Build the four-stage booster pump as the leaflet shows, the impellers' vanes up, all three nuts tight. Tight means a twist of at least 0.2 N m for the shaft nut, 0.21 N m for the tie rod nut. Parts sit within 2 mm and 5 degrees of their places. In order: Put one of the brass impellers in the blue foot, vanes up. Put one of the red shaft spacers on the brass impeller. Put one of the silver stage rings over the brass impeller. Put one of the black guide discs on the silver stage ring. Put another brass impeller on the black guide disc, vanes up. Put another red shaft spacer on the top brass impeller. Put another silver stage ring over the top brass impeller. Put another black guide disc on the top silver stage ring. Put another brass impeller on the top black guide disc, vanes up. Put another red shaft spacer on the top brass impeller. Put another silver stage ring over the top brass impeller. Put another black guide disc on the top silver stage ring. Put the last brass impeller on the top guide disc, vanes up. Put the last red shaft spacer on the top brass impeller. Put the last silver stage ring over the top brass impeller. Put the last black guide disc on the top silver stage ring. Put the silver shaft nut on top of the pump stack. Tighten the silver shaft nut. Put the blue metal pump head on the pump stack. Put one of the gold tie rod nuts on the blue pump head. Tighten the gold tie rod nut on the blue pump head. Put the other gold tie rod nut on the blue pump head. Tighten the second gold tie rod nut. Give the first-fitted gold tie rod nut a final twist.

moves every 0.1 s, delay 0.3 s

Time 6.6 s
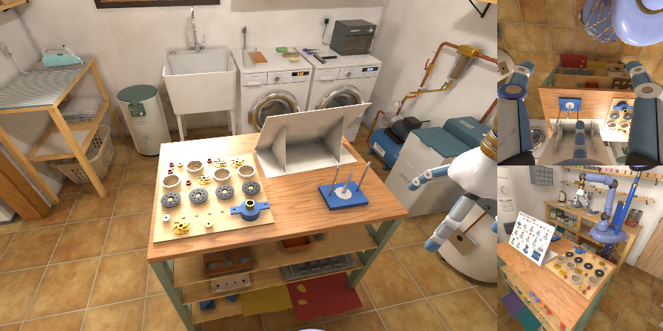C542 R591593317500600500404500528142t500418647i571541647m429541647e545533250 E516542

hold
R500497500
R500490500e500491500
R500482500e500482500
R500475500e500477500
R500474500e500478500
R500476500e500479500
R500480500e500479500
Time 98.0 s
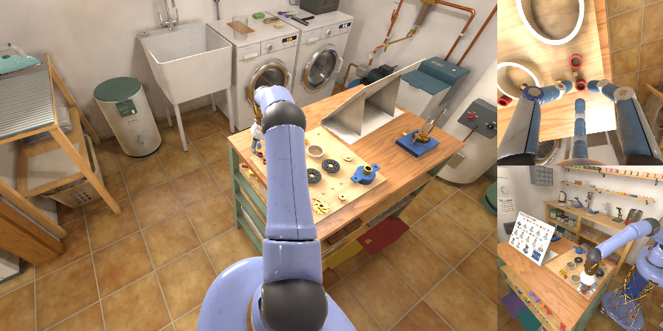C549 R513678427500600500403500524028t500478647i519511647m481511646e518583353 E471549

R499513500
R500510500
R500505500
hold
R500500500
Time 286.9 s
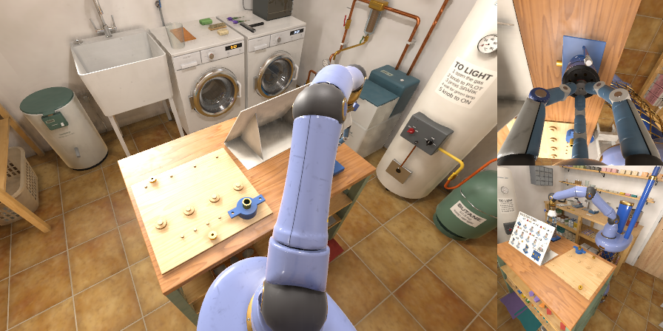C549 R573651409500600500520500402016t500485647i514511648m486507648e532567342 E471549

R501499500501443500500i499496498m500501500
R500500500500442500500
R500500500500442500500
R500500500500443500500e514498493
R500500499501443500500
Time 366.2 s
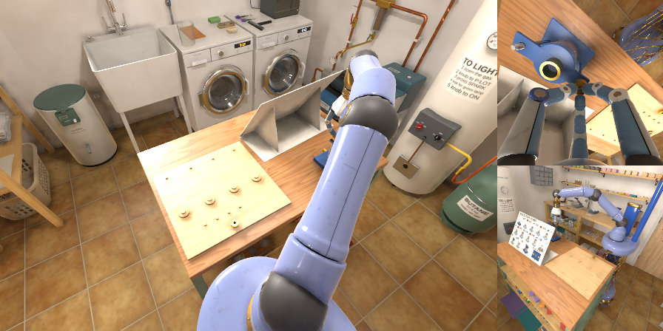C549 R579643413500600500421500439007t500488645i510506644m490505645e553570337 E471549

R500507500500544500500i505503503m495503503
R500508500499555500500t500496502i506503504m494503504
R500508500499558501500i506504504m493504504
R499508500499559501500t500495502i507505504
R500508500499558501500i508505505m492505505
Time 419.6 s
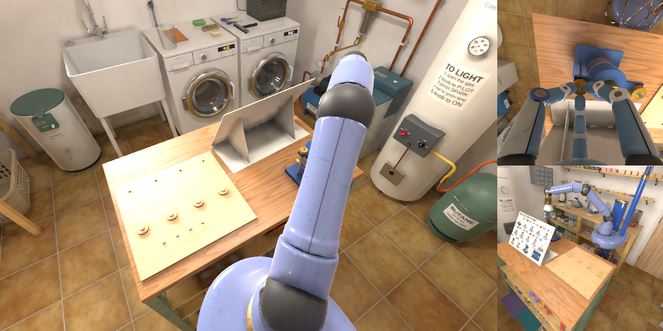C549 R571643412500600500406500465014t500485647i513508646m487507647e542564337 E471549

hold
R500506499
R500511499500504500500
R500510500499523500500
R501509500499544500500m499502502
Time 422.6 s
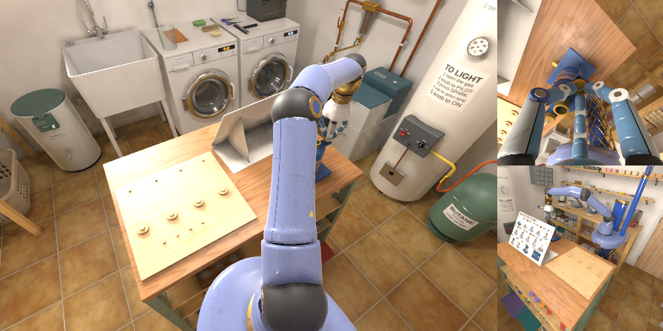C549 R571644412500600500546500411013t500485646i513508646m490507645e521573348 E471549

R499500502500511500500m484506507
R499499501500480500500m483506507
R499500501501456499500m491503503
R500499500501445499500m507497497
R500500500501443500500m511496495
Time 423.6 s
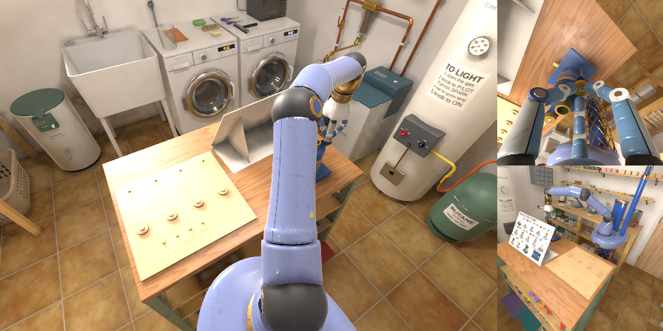C549 R571644412500600500579500438016t500485646i514508647m486508647e523570346 E471549

R500500500501442500500
R501500500501443500500
R500500500501443500500
R500499500500443500500
R500500500500442500500
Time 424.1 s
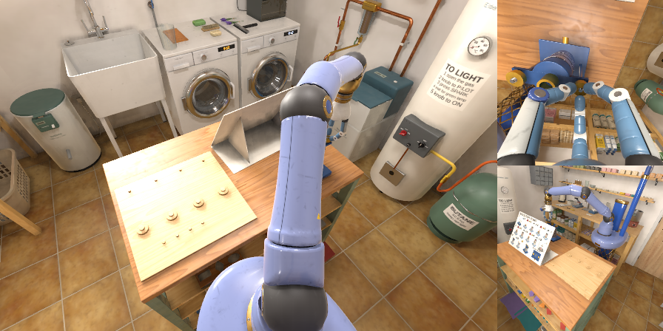C549 R571644412500600500593500537014t500485646i513507646m486508647e527568344 E471549

R500500500500443499500
R501500500501443499500
R500499500500443500500
R500500500500443500500
R500500500500443500500
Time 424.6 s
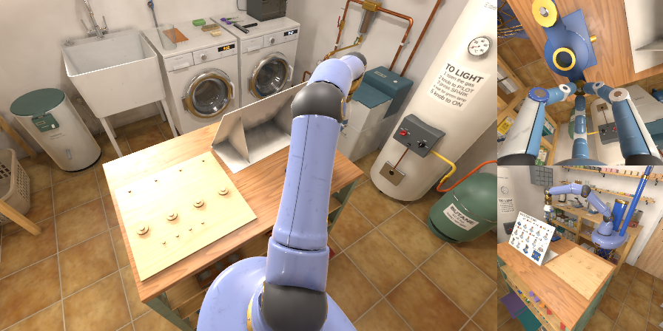C549 R571644412501600500515500599014t500485646i513507646m487508647e532565341 E471549

R500500499501442500500
R501499499501442500500
R500500500500443499500
R500500500500443499500e505500498
R500500500500443500500
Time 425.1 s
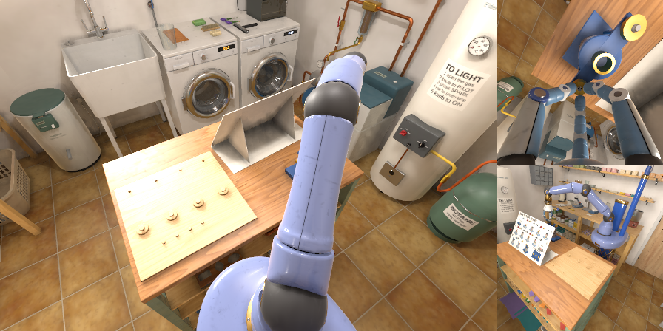C549 R571644412500600500422499563014t500485646i513507646m487508647e538564339 E471549

R500499500501443500500
R501499500501446500500
R500500500500466500500
R500500500500487500500
R500500500
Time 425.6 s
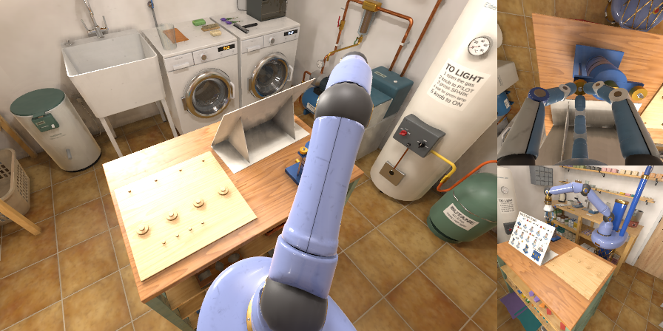C549 R571644412500600500406500465014t500485646i513507646m487508647e542564337 E471549

hold
R500501500
R499506500
R499511500500504500500
R500510500500523500500i501501501
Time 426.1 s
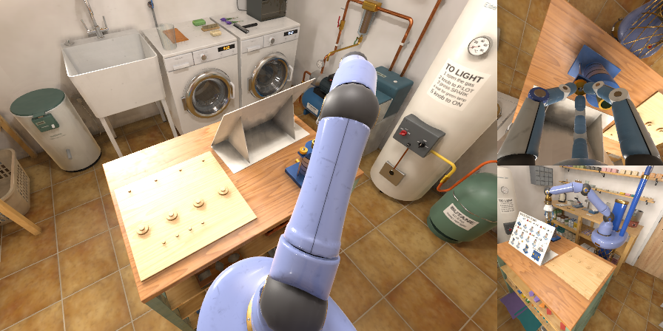C549 R571644412500600500416500446014t500485646i513507646m487508647e542564337 E471549

R500509501499544500500m502499499
R500509501499555500500t500503499i498500500m505497498
R500509501499558500500t500506497i494498498m509494495
R501509501499559501500t500507497m509494495
R501508500499559501500t500505498
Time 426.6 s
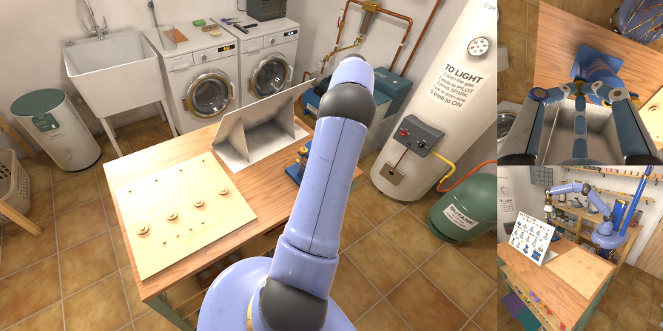C549 R571645412500600500401500485012t500485646i511504644m487508646e540564339 E471549

R499508500499558501500
R499508500499558501500m507491496
R499508500499559501500i497500499
R499508500499559501500
R499508500499558501500e487506508
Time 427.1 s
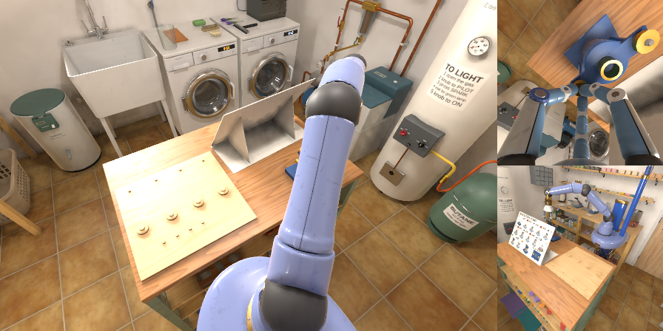C549 R571645412500600501437499578008t500487645i508503643m490510645e535565341 E471549

R498508501499558501500
R498508501499558501500
R498509501499559501500
R498509501499559501500
R498509501500558501500
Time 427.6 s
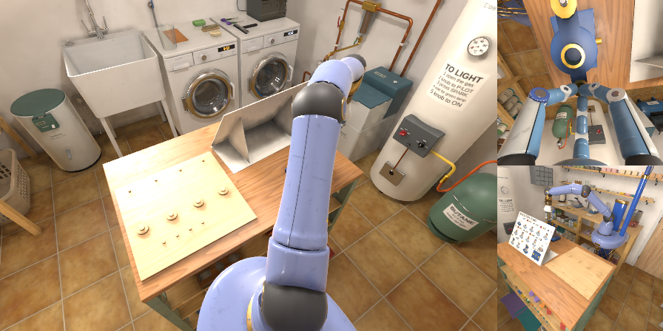C549 R571645412501600501535499594008t500487645i508502642m489510645e530567344 E471549

R499509502500558501500
R499509502499558501500
R499509502499558501500
R499509502500559501500
R499509502500559500500e488510507
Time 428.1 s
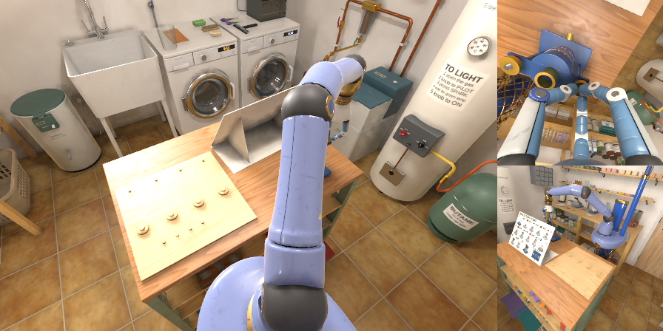C549 R571645412500600501599500516008t500487645i508501642m489510645e526570346 E471549

R499509502499558500500
R499509502499558500500
R500509502499558501500
R500509502499558501500
R500508501499555500500
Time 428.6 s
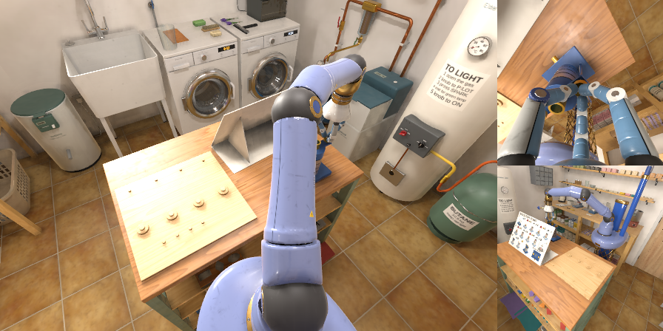C549 R571645412500600500564500423008t500488645i508501642m490511645e521573348 E471549

R500503501499536500500
R500498501499511500500
R500497501500480499500
R500498500501456499500e501495498
R500499500501445500500t500495503i505505504m498499501
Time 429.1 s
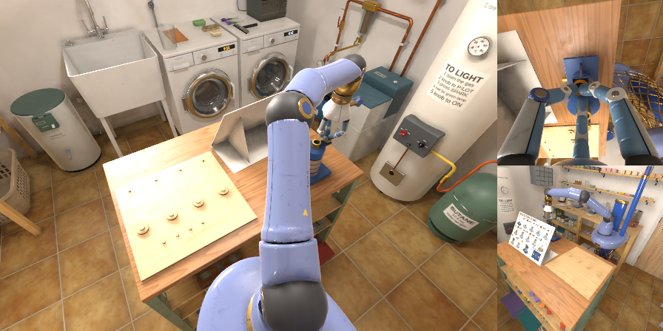C549 R571644412500600500487500401008t500488645i509501643m490511646e520575349 E471549

R500500500500442500500i507505504
R501499500501442499500i506504503
R500499500501442500500
R500500500500443500500i501500501
R501500500500443500500
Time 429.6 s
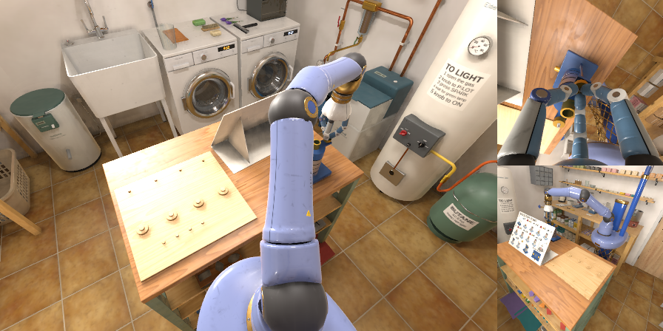C549 R571644412500600500564500424011t500486647i512507646m489507646e522572347 E471549

R501500500501443500500m499501500
R500500500501443500500
R500500500501443499500
R500500500500443499500e505496497
R500500499500443500500
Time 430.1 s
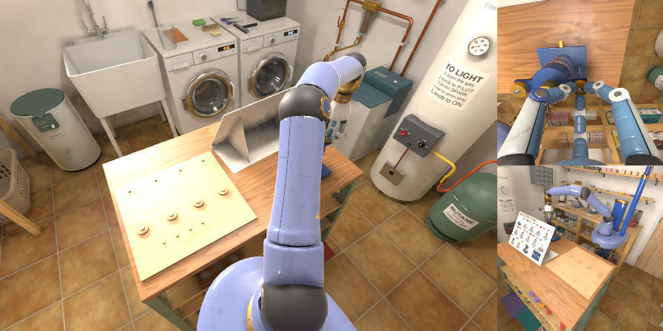C549 R571644412500600500599500517014t500485647i514508647m487507646e527569345 E471549

R500500500500442500500
R501499500500442500500
R500500500500443500500
R500500500501443500500
R500500500501443500500
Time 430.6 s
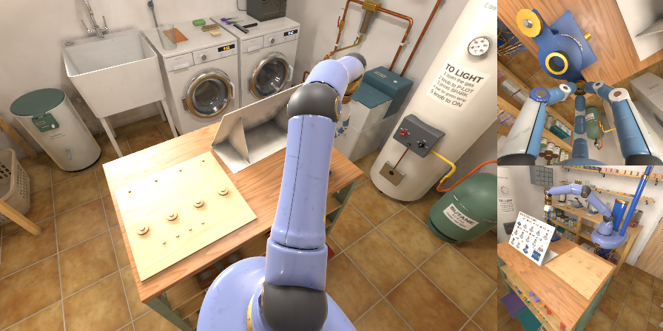C549 R571644412500600500535500594015t500485647i514508647m487508646e531566343 E471549

R500499500500443500500
R500500500500442499500
R500500500501442499500
R500499499501443500500
R500499499500443500500
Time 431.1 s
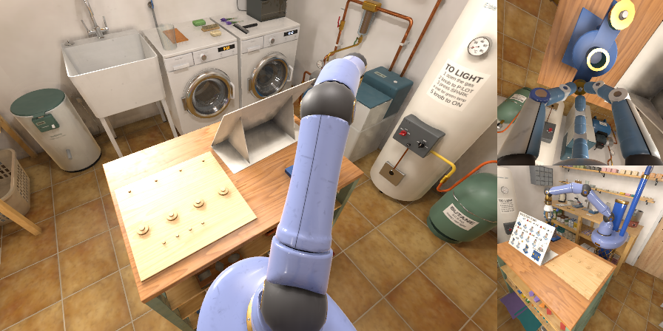C549 R571644412500600500437500578015t500485647i514508647m487508646e536565340 E471549

R500500500500443499500e506501498
R500500500500443499500
R500499500500447500500
R501499500500466500500
R501500500501486500500
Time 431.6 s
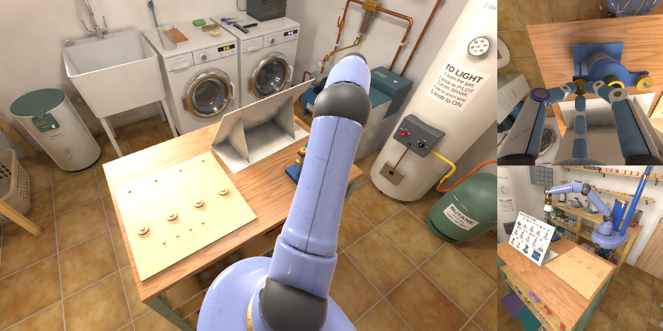C549 R571644412500600500401500485015t500485647i514508647m487508646e540564338 E471549

hold
hold
R500506500
R500512500500505500500
R500510500499524500500m500500501
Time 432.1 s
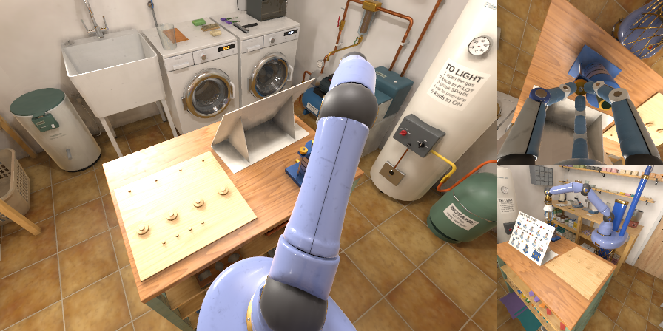C549 R571644412500600501416500446015t500485647i514508647m487508646e542564337 E471549

R500510500499544500500i499501500
R500510501499555500500m499500502
R501510500499558501500i498502500m498500503
R501510500499559501500m497501503
R501510500498559501500t500501499i497503500
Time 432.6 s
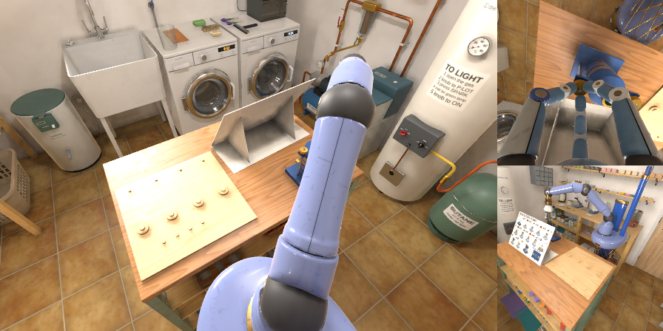C549 R571645412500600501401501485014t500485647i514506646m489507645e540564339 E471549

R500510500498558501500m496501504
R500510500498558501500m495501504
R500510499498559501500e487506508
R500510499498559501500m494501505
R499510500498558501500
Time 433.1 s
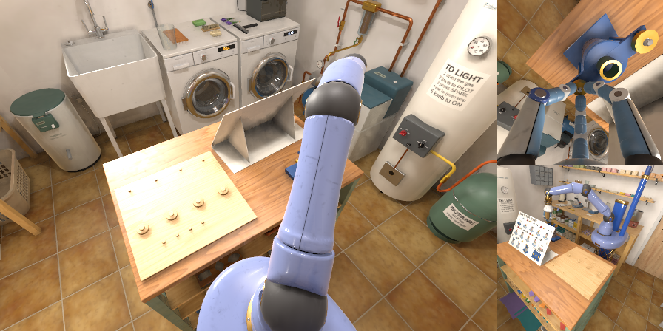C549 R571645412500600502437499578013t500485646i513508646m489507645e535565341 E471549

R499510500498558501500m493502505
R498511499498558502500t500500501m492502505
R498511500499558502500i499499500m491503506
R498511500499559502500m490503506
R497511500499559502500i500498500
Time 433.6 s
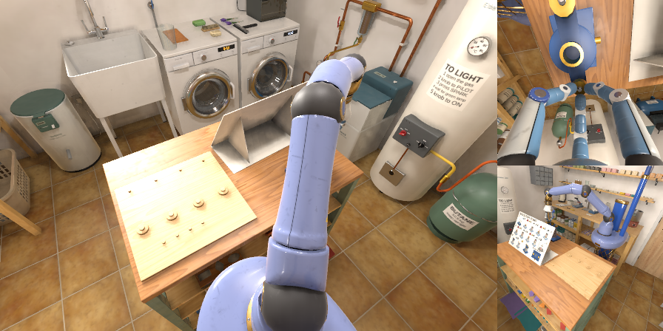C549 R571645412501600501535499594012t500485646i512509647m490506645e529567344 E471549

R497512501499558502500m489504506
R497512501499558501500m488504506
R497512502499558501500t500499500i500499499e488511508
R498512502500558501500m487504506e489511508
R498512502500558501500i500498499m486504506e490510507
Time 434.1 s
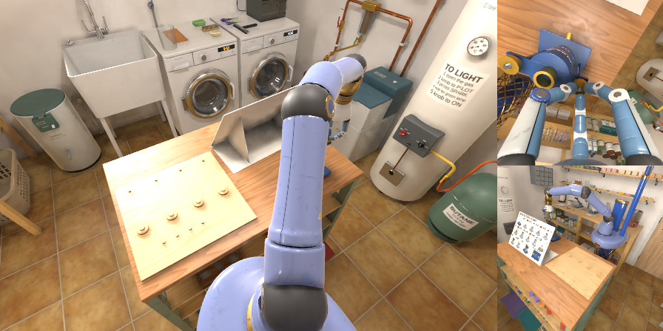C549 R572644412501600501599499516012t500486647i513508647m490506645e525570346 E471549

R498512502500558501500t500499500i500499500m486505506e491510506
R498512503500558501500m485505506e492510506
R498512503500559501500m485505507e492510506
R498512503500559501500m484505507e491510506
R499511502500554500500m484505507
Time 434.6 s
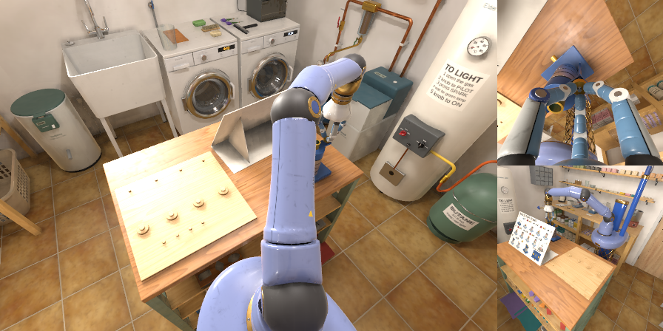C549 R571644412501600500572500430012t500485646i513507646m490506645e522573348 E471549

R499506502500535500500m483506507
R499501502500510500500t500499501i500500501m483506508
R499500502500480500500i500501500m482506507
R498501501500456499500t500501500m484506506
R499500501501445499500m506498497
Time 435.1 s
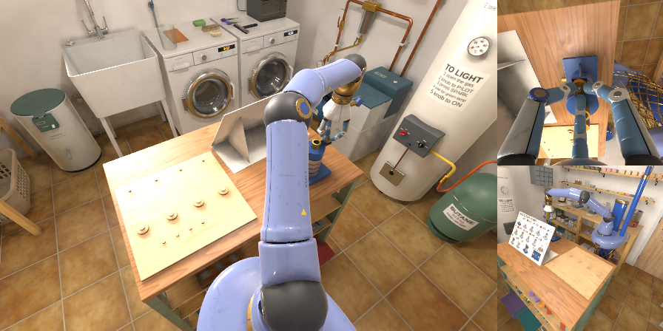C549 R571644412500600500487500401013t500485646i513507646m488507646e519575350 E471549

R500500500501443500500i499498499m510498496
R500500500501443500500m512496495
R500499500500442500500e505495497
R500499500500442500500i499498500
R500500501501443500500
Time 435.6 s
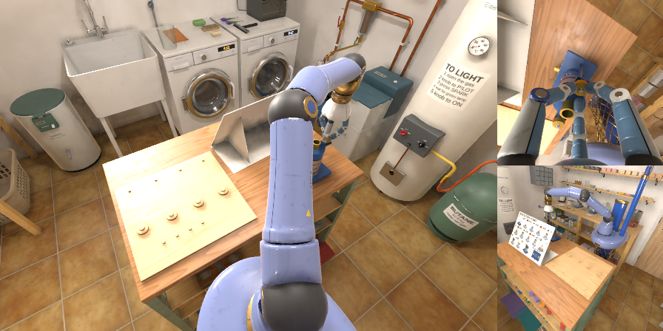C549 R571644412500600500564500423018t500485647i513509647m482509649e522572347 E471549

R500500500501443500500
R500500500501443499500i499500500m502500499
R500500500500442499500i500501500
R500499500500442500500
R500500500500443500500
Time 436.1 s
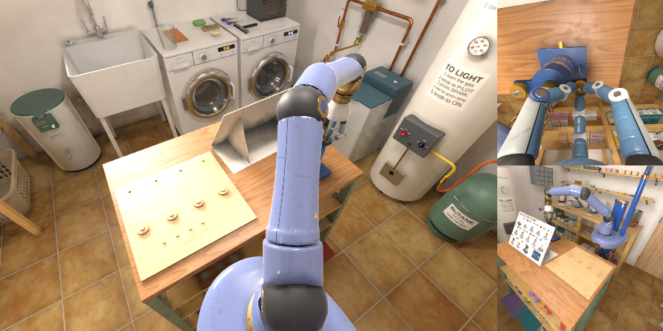C549 R571644412500600500599500517015t500485647i513507647m486508647e525569345 E471549

R500500500500443500500
R500500500500443500500
R501500500501443500500
R501500499501443500500
R500499499500443500500e506498497
